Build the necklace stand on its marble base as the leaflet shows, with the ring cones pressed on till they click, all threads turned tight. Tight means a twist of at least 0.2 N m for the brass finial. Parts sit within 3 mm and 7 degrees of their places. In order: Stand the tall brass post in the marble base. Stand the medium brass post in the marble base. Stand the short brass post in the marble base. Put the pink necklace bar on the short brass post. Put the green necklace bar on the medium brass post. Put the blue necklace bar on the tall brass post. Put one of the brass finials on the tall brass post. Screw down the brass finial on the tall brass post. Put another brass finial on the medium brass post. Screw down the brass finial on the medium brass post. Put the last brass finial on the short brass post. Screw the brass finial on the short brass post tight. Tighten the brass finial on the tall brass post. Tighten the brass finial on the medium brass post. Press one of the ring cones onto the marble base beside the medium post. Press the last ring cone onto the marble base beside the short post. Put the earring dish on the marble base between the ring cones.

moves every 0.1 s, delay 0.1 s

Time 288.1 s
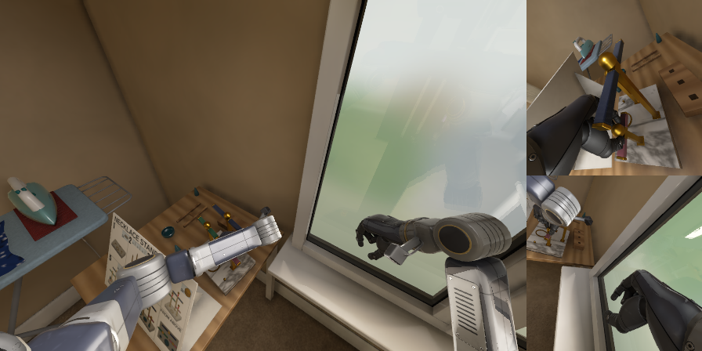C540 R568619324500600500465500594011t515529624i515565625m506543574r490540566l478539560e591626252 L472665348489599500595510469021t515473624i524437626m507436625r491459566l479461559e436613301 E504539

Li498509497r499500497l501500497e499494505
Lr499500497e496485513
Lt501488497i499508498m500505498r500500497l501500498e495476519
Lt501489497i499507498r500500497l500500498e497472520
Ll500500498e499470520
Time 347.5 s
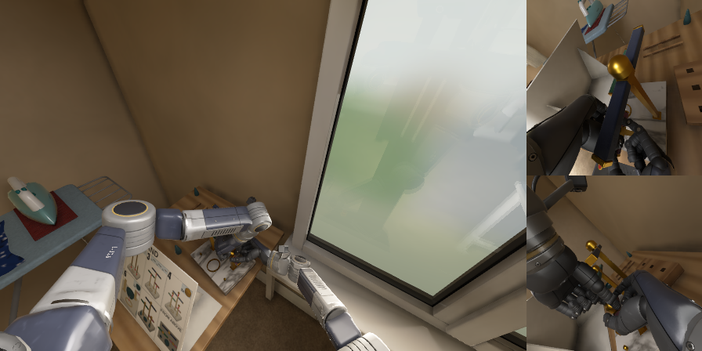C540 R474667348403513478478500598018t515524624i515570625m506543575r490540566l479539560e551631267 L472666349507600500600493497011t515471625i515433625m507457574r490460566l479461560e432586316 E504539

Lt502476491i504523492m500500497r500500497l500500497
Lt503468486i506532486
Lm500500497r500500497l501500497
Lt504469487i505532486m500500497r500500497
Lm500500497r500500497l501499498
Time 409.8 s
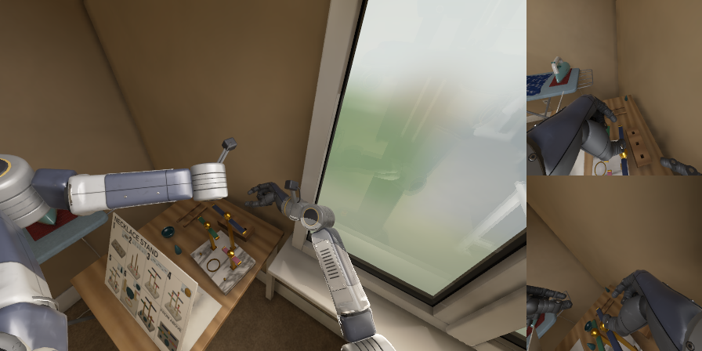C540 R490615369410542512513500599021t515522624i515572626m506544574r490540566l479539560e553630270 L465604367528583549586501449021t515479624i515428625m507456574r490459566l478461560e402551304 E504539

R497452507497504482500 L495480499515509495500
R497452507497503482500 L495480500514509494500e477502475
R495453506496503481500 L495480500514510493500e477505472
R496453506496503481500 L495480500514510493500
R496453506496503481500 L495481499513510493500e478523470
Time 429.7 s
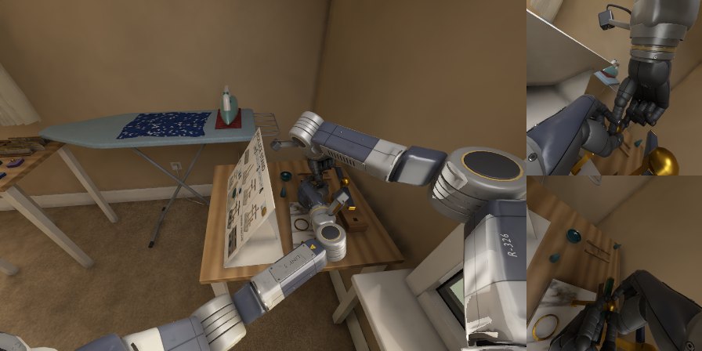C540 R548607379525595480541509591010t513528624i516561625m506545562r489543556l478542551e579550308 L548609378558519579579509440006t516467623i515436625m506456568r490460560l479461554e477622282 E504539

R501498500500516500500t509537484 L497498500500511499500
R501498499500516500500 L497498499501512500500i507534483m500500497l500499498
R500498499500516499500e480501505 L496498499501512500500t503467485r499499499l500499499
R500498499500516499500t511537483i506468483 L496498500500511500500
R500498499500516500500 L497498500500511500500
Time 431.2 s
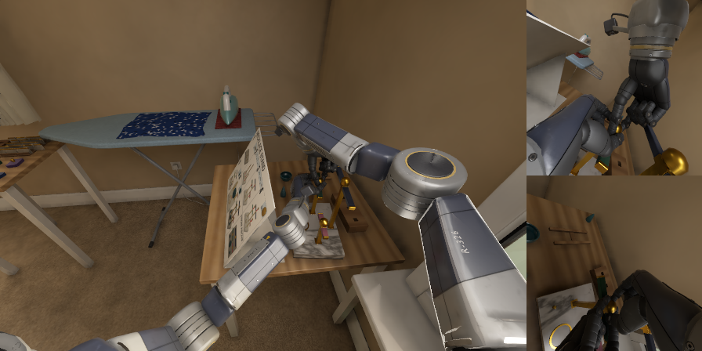C540 R548607379511595470582509557011t511527624i516560625m506545562r489543556l478542551e564553312 L548609378585519550549509413007t516468624i515437625m506455562r490457556l478458551e463628280 E504539

hold
R499497498500494500500t515539482 L498498498500498499500
R499497498500488500500 L499498498500496499500
R499497499500486500500 L499498498500495500500
R499497499500487499500t510530489i504477490e509494497 L499498498500495500500t501475490i505526489
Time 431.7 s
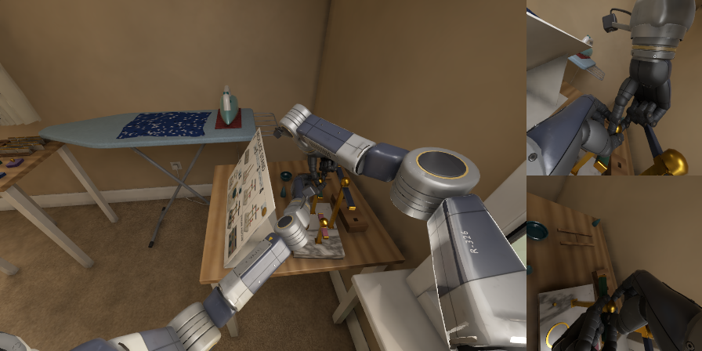C540 R548607379514595471574509567011t514527624i516560625m506545562r489543556l478542551e567553312 L548609378583519553552508415007t516468623i515437625m506455562r490457556l478458551e464628279 E504539

Rt502511498i501492498 Lt500491497i501510497
R499498499501498500500t497499500i499500500 Lt500501500i500499500
Rt497498500i497501500 Lt500502500i500499500
Rt499497499i499502499 Lt500503500i500498500
Rt500497499i499503499 Lt501503500i500497500
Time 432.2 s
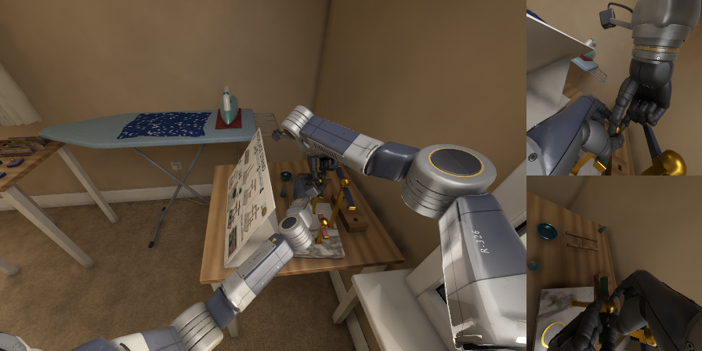C540 R548606379517595473567508573015t513524625i516562625m506545562r489543556l478542551e571551311 L548608378581518555555508417011t516471624i515434625m506455562r490457556l478458551e465628280 E504539

Rt501497500i499507500m500499505r500498504l501498504 Lt500506500i500495500m500501505r500502504l500502504
Rt501500500m500499504r500499504l500499503 Lt500504500i500497500m500502507r500501504l500501503
R499500499499498500500m500499508r500498507l501498506 L500500499500498500500i500499500m500501508r500502506l501502506
R498500498499485500500t501502500m500500505r500500504l500500503 L501500498500486501500i500501500m500500503r500500504l501500503
R497499497500473500500t501502500m500501504r500501503l500500503 L503500497500474501500m500500502r500500503l500500503
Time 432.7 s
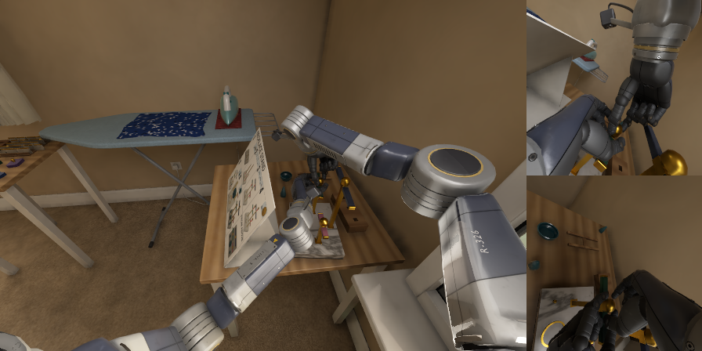C540 R548607379518594473565509576020t514522624i515569625m506544569r490541562l478540556e571551311 L548609378579519558558508419018t516476624i515430625m506457570r490459562l478460556e466628279 E504539

R499498497501469500500m500500502r500500502l500500502 L505498495501470500500t499500501m500500502r500500502l500500502
R500499497501473500500m500500502r500500502 L504497495501473499500r500500502
R499500498500484500500m500500502l501500501e514498494 L501497497500483499500m500500502r500500502
Rt501503500i500496500m500500502r500499502l501499501 L499498499500494500500m500500502l501500501
Rt501504500 Lm500500502r500501501
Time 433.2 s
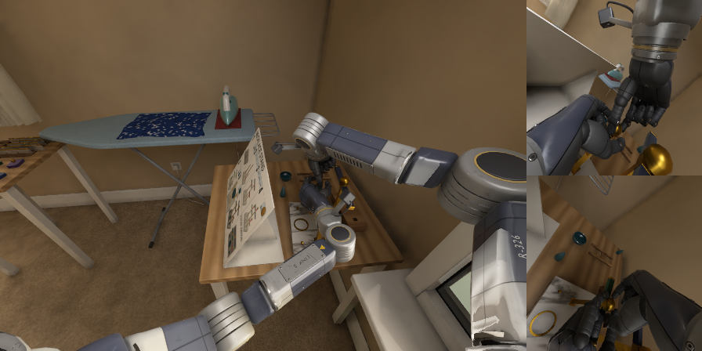C540 R548607379528595484527508596018t515524624i515570625m507544573r490541565l478540559e582550307 L548608378549518585586508449017t515476625i515430625m506457572r490459565l478460558e481620282 E504539

R498499499500500500500t500504500i500495500 Lm500499502r500501501
Rt500503500i500495500 L500499498500500500500l500501501
Rt500499500i500499500
Rt501510498i502490497m500500499r500500499l500501499
Rt502521494i503481493m500500497r500500497l501500498
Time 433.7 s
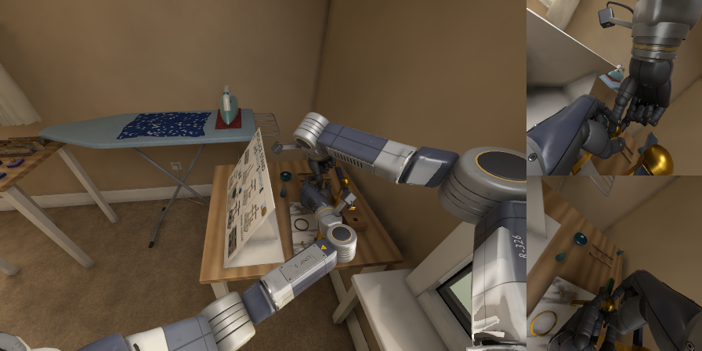C540 R548606379528595484527509596013t515526624i515565626m507544574r490540566l479539559e583549307 L548608378549519585586509449018t515476625i515430625m506456574r490460566l479461560e482619282 E504539

Rt503528490i504475490l501500497
Ri504475490m500500497r500500497l501501497
Rt503528490i504473489m500500497r500500497l501501497 L499499499
Rt503528489i503472488m500500497r500500497
Rt504530488i502470486m500500497r500500497l500500498
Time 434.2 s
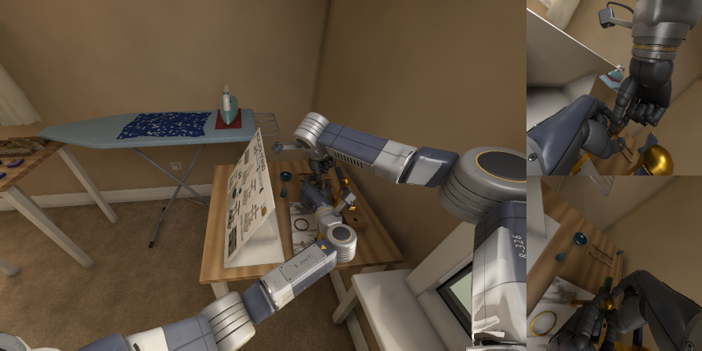C540 R548606379528595484527509596009t515529624i519563625m507544569r490540561l479540555e583549307 L548608378549519585586509449018t515476625i515430625m506456574r490460566l479461560e482619282 E504539

Rt505532486i504469485m500500497r500501497l500500498
Rt505533486i506469485m500500497l500500498
Rm500500497r500501498l500501498
R499500499t503526490i504475490m500500497r500501498
R499501499t503518494i503482494r500501498l500501498
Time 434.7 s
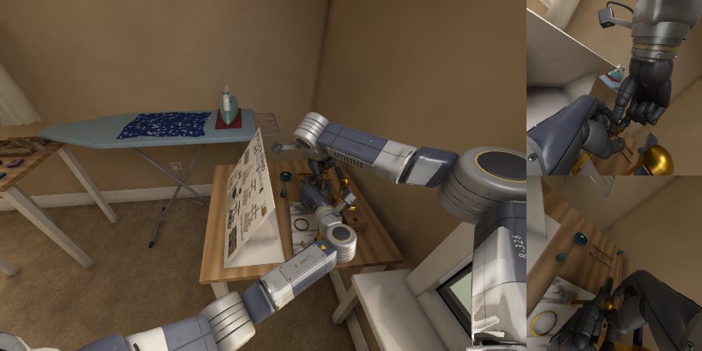C540 R548606379528595484527509596009t515530624i515563625m507544564r490541558l479540552e583549307 L548608378549519585586509449018t515476625i515430625m506456574r490460566l479461560e482619282 E504539

Rt502515495i502485495m500501498l500501499
Rt503518494i503482494m500501499r499501499
Rt503522493i504479493
Ri504479492
Rt504527490i505474489m500500501r500501500
R499500500t504530488i504471487
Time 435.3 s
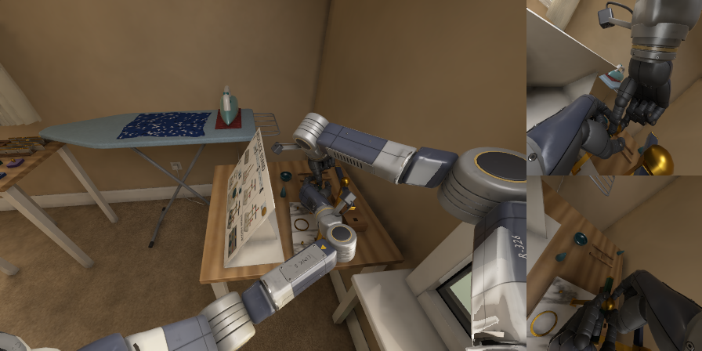C540 R548607379528595484527509596010t515529624i516563625m507545562r489543556l478542551e583550307 L548608378549519585586509449018t515476625i515430625m506456574r490460566l479461560e482619282 E504539

Rt505531487i506470486
hold
Rt505533486i506468485 Lt500494500i500499500
Rt505533485i506467484
Rt505534485 Lt500494500
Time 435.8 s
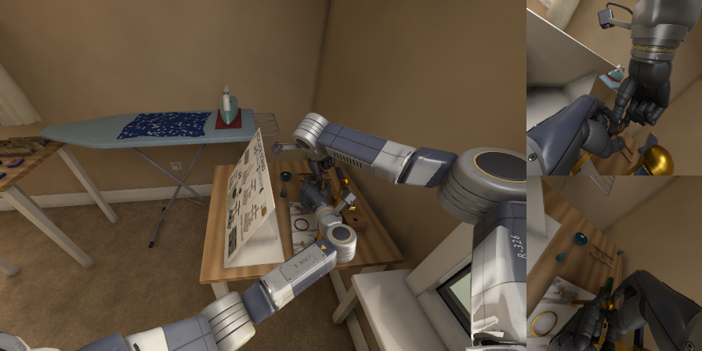C540 R548607379528595483527509596009t515530624i515563625m507545563r490543556l478542551e583550307 L548608378549519585586509449015t515473625i515429625m506456574r490460566l479461560e482619282 E504539

Ri506466483 Lt500495500
Lt500495500
Lt500495500
Lt500499500
Lt502487495i502514497m500500498r500500499l500499499
Lt503474488i504528491m500500497r500500497l501500497
Lt505465482i506536485m500500497l501500497
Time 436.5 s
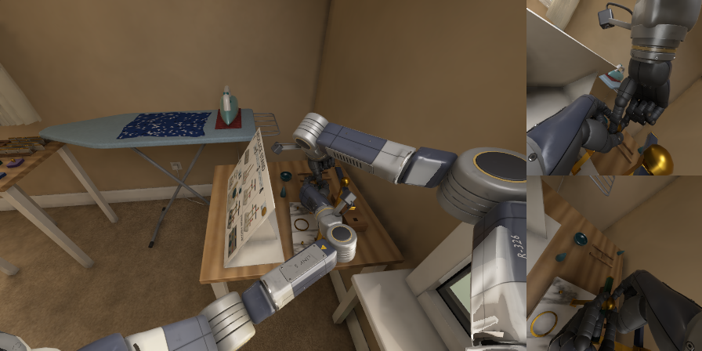C540 R548607379528595483527509596009t515530624i516563625m507545563r490543556l478542551e583550307 L548608378549519585586509449008t515466625i515429625m506456574r490460566l478461560e482619282 E504539

R500499499500503500500 L498499500500502500500m500500497r500500497l501499497
R500499500500510500500t506534484 L497499500500507500500t504466483m500500497r500500497l501500497
R500499500500515500500 L496499500500511500500m500500497r500500497l500500498
R500499500500516500500 L496498500501512500500m500500497r500500497l500500498
R500499499500516499500 L496498500501512500500
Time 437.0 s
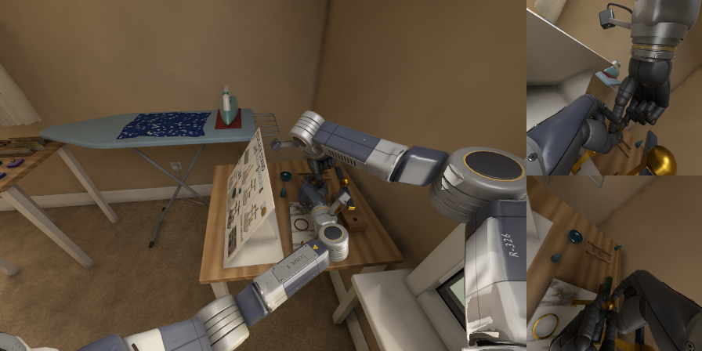C540 R548607379525595480539509592008t514530623i516563625m507545563r490543556l478542551e579550308 L548609378557519580580508441005t516464624i514431625m507456569r490460561l479461555e478622281 E504539

R500499499501516499500 L497498500500512500500m500500497r500499497l500499498
R500499500501516500500t509534484 L497498500500512500500
R501499500500516500500e481500505 L497498501501512500500i506533486m500500497l500499498
R500499499500516500500t512535484i505468484 L497498501501512500500t503465482r499499499
R500498499500516500500 L497498501500512500500
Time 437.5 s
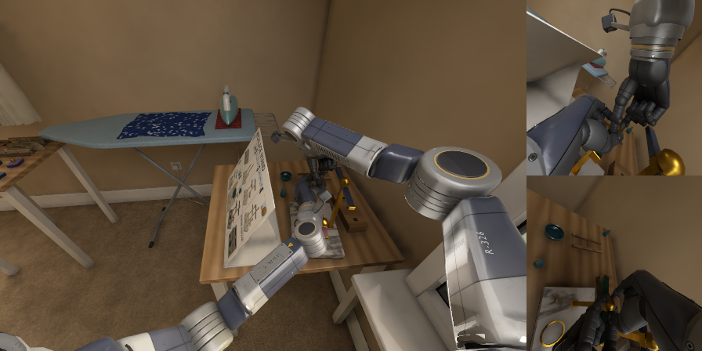C540 R548607379518595474564509576008t511530623i517562625m507545563r490543556l478542551e571551311 L548609378573519566565509425006t516465624i515432624m507456565r490459557l479459552e470626279 E504539

R500499499500516500500 L497498501500512499500m500499499r500499499l500499499
R501499499500516499500 L498498501501512499500
R500499499500513499500 L498498501501510500500
Rt513536484i505470485 Lr499499499
hold
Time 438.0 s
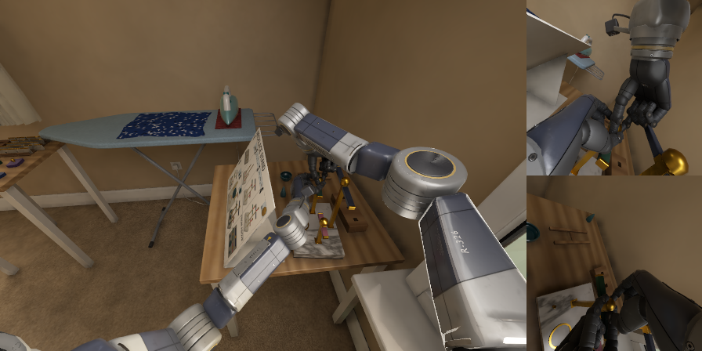C540 R548607379511595469582509556008t511530623i517561625m507545563r490543556l478542551e563553313 L548609378585519550549508413006t516465624i515433624m507455563r490458556l478458551e464628279 E504539

hold
Rt514536483
hold
L500497499
hold
Rt515536483 L500497499
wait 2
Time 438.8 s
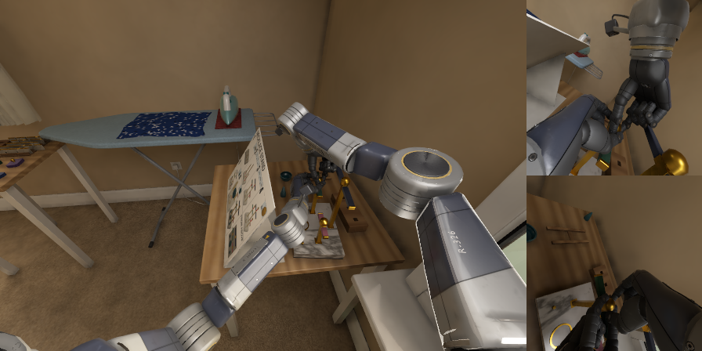C540 R548607379510595469583509555008t512530624i516561625m507545563r490543556l478542551e562553313 L548609378585519549548508413006t516465624i515432624m507455563r489457556l478458551e464628279 E504539

R499499499500493500500 L500497498500499500500
R498499499500487500500 L500498497500497500500
R498499499500484500500 L501498496501495500500
R498499499501485500500t511528489i504477490 L501498495501494500500t502473488i504526491
R498499499501490500500t503510498i501492498 Lt500491497i501510498
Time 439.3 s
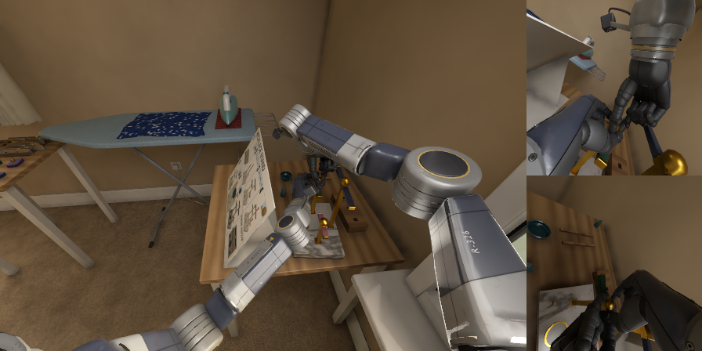C540 R548607379515594471574509567008t515530624i516561625m507545563r490543556l478542551e567552312 L548608378583519553552508415006t515464624i515432625m507455563r489457556l478458551e465628279 E504539

R498499500t498499500i500501500 L501498497t500502500i500500499
Rt498498500i500502500 Lt501503500i501499499
Rt500497500i501502500 Lt501504500i501499500
Rt501497500i501503500 Lt501504500i501499500
Rt502496500i500506500m500499505r500498503l500499504
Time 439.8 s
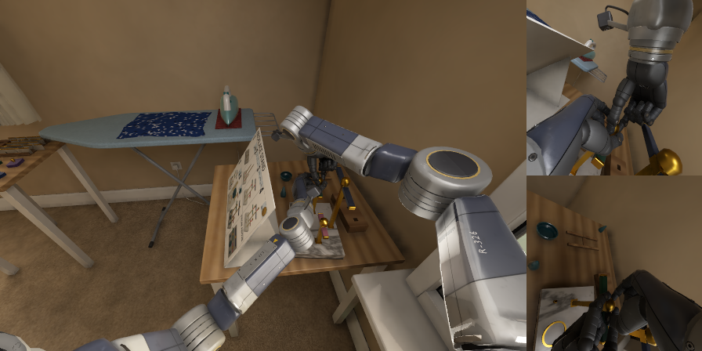C540 R548607379518595473568509573014t513526624i516565625m507545563r490543556l478542551e570552311 L548608377581518555555509417011t515468624i515428625m507455563r489457556l478458551e466628279 E504539

Ri499505500m500499506r500499503l500499503
R499500499500498500500t501499500i499502500m500500506r500498506l501498505 L499501500500497500500t500507500m500501505r500502503l500501501
R499499499500485500500i499500500m499500506r500500504l500500503e513495496 L499501500499486500500i500501501m500502507r500502506l501502505
R498499498500473500500m499499505r500500504l500501503 L501501499499475500500i500503501m500502507r500501505l501502504
R499499497500470500500m500500502r500500502l500500502 L503499497500471500500m500500505
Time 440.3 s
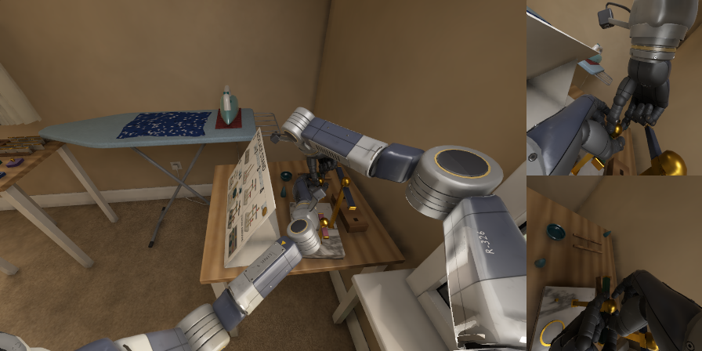C540 R548607379522594475556509583018t515523624i515570625m506544572r490541562l478540556e573551310 L548608378573519566566508425018t515475624i515428625m507457569r490460560l478460554e469627278 E504539

R499499497500473501500m500500502r500500502 L503498496501472500500m500500503r500500502l500500502
R499499498500483501500e515497494 L502497497501482500500m500499503
Rt500503500i500497500r500499502l501499502 Lr500500502
R497499499t500504500i500496500 Lr500500502l500500502
Ri500496500
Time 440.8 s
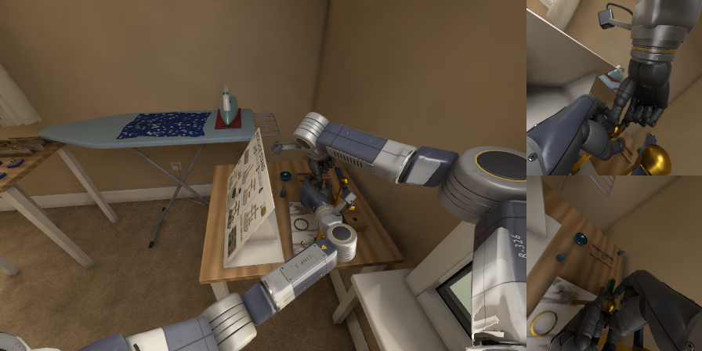C540 R547607379528595483526509596015t515525624i515568625m506543574r490541565l478539559e583549307 L548608378548518586586509450018t515476624i516430626m507456573r490459563l478460557e482619282 E504539

Rt500503500i500496500 Ll501500501
Rt500503500i500496500 Lr500500501l501500501
Rt501505499i501494499
Rt502519494i503481493m500500497r500500498l500501498 Lr500500501
Rt504531487i506470486r500500497l501500497 Ll500501501
Rt504535485i506467484m500500497r500500497l501500497
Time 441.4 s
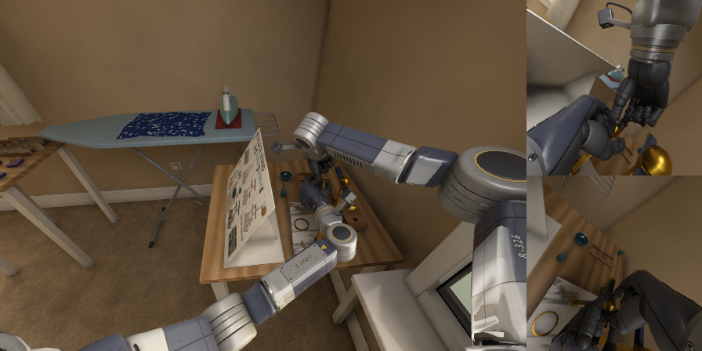C540 R547607379527595483527509596011t515528624i515565625m506543574r490540566l479539560e583549307 L548608378549518585586508449018t515476624i516430626m507456574r490459565l479460559e483619282 E504539

Rt504535485i507467484m500500497r500500497l501501497
Rm500500497r500500497l501500498
Rm500500497r500500497l500500498
Rm500500497r500500497l500500498
hold
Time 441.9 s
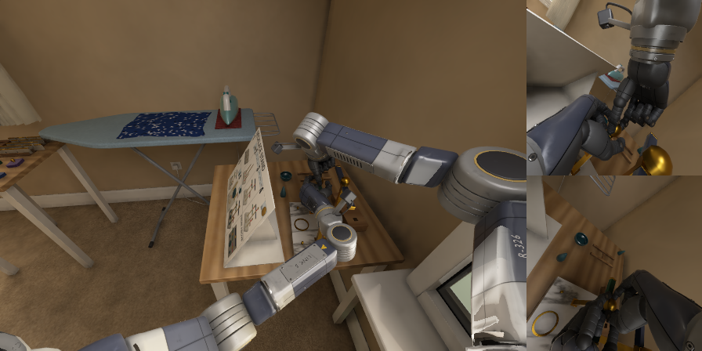C540 R547607379527595483527509596009t515530624i515563625m506544568r490540560l479540555e583549307 L548608378549518585586508449018t515476624i516430626m507456574r490459566l478461559e483619281 E504539

Rm500500497r500501497l500501498
L498500499
hold
Rm500501498r500501499l500501499
hold
hold
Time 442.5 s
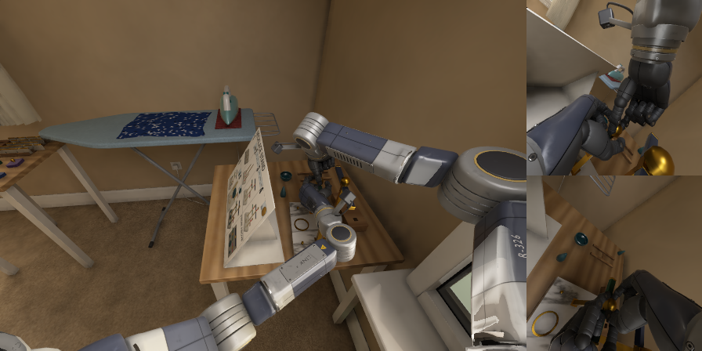C540 R547607379527595483527509596009t515530624i515563625m506544564r490541557l478541552e583549307 L548608378549518585586508449018t515476624i516430626m507456574r490459566l478461559e482620281 E504539

Rr499501499
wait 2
Lt500497501i500504500
Li500505500
Lt500496500i500505500
Lt500494500i500501500
hold
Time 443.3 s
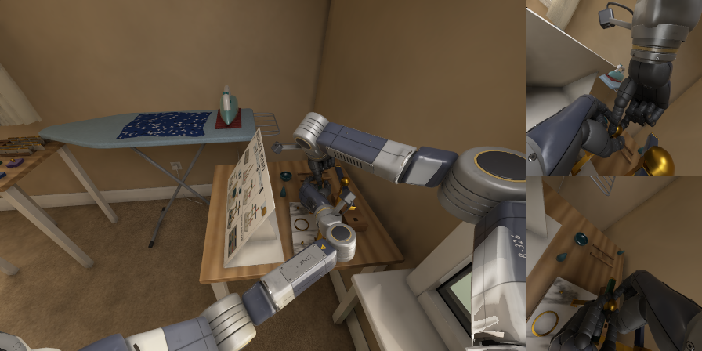C540 R548607379527595483527509596009t515530624i515563625m506545563r490542556l478542551e583549307 L548608378548518586586508449013t515473625i516434626m507456574r490459566l478461559e482620281 E504539

Lt500500499i500503499
Lt501488496i502517495m500500499r500500499l501499499
Lt503474490i505529489m500500497r500500497l501499497
L499499499500501500500t504464484i507536482
R500499500501506499500 L499499499500505500500m500500497r500500497l501500497
R500499501500513499500 L497499499500509500500m500500497r500500497
